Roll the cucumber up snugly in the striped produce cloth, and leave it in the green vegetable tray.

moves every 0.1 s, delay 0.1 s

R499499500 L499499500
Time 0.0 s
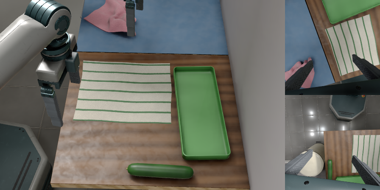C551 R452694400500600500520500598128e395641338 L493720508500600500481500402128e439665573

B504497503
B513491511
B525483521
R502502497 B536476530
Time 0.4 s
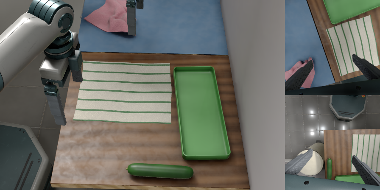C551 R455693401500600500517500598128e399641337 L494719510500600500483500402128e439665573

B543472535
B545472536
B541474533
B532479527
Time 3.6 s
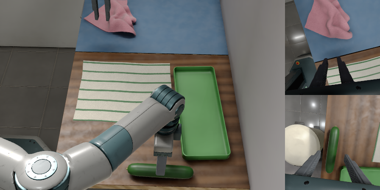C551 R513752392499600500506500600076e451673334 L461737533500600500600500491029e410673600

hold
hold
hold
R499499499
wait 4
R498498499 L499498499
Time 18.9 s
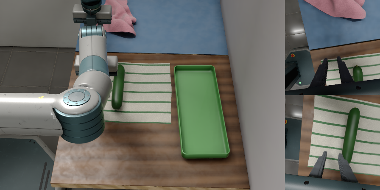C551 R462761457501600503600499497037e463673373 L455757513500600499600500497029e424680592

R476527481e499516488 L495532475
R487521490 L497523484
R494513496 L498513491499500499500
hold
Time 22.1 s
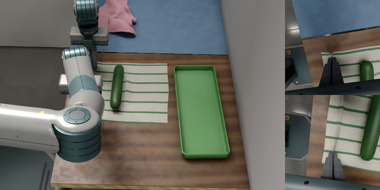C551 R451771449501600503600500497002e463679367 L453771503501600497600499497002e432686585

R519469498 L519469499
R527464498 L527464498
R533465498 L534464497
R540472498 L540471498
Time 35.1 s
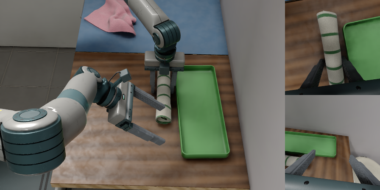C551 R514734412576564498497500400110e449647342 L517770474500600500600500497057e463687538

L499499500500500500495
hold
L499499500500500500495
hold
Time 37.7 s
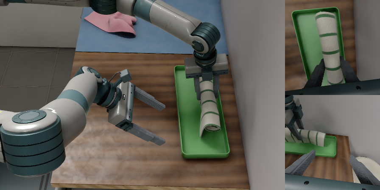C551 R514734412576564498497500400110e449647342 L554758458516599501599484502045e469685500

hold
hold
R499499500
hold
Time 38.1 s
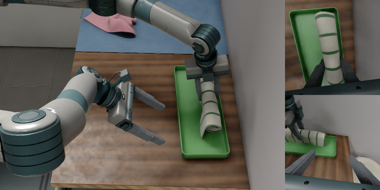C551 R514734412576564498497500400110e449647342 L555759458517598501598483502045e468685499

hold
L497498501
hold
L497497501
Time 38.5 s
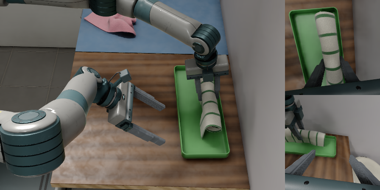C551 R514734412576564498497500400110e449647342 L555759458517598501598483502045e468685499

hold
hold
hold
hold
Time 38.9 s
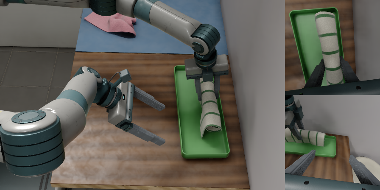C551 R514734412576564498497500400110e449647342 L555759458517598501598483502045e469685499

hold
L494501501
L490505501499500502500
L483511501499500503500
L478515500499500505500
L475518500500500507500
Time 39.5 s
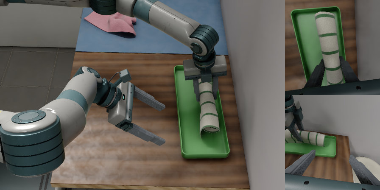C551 R514734412576564498497500400110e449647342 L553760458516599501599484502045e469686501

L474518500500500507500e500510502
L477516500500500507500e499509499
L482513501500500506500e499507497
L487508501
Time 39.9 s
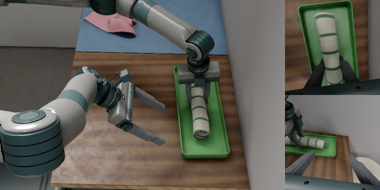C551 R514734412576564498497500400110e449647342 L546766458509600501600491502045e469689504

L492504501
hold
hold
hold
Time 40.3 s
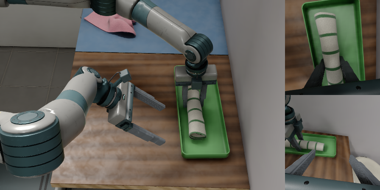C551 R514734412576564498497500400110e448647341 L543769458506600501600494502045e469690505

hold
L498498500500500500505
hold
L498498500500500500517
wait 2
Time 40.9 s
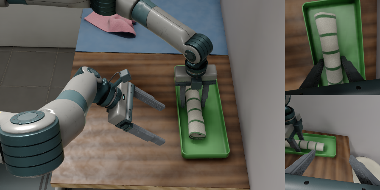C551 R514734412576564498497500400110e448647341 L543769458506600501600494502062e469690505

L499499501
L499495501
L498487501
L497474502
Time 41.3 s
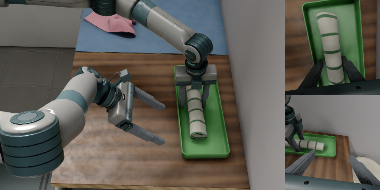C551 R514734412576564498497500400110e448647341 L543769458505600501600495502062e469690505

L495460504
L488451510
L478450519
L468452530e494469555
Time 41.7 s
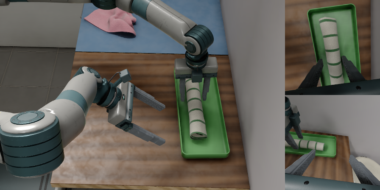C551 R514734412576564498497500400110e448647341 L542759459506600501600494502062e469684508

L459457540
L454461544
L453466544
L458471538
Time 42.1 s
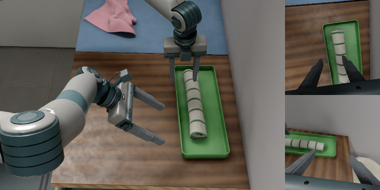C551 R514734412576564498497500400110e448647341 L532745469507600501600493502062e466675528

L468479529
L479486518
L488493510
hold
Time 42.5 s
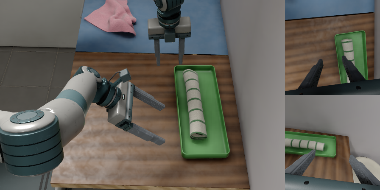C551 R514734412576564498497500400110e448647341 L521738479507600500600493502062e461670543

L497498501
hold
hold
hold
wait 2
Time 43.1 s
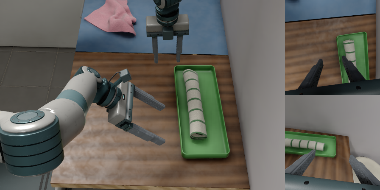C551 R514734412576564498497500400110e448647341 L520737480505600500600495502062e460670544

L500499500
L500499499
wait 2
L499499500
hold
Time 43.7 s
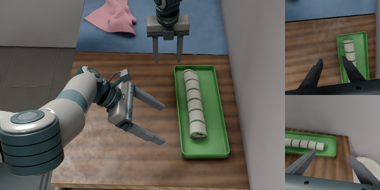C551 R514734412576564498497500400110e448647341 L520737480505600500600495502062e460670544

hold
hold
hold
hold
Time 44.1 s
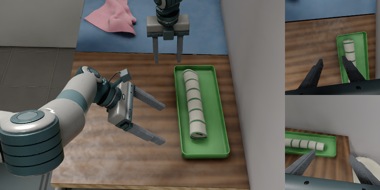C551 R514734412576564498497500400110e448647341 L520737480505600500600495502062e460670544

hold
hold
hold
hold
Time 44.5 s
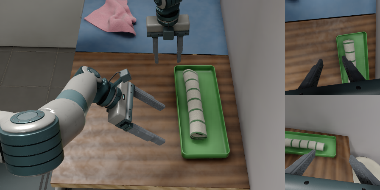C551 R514734412576564498497500400110e448647341 L520737480505600500600495502062e460670544

done
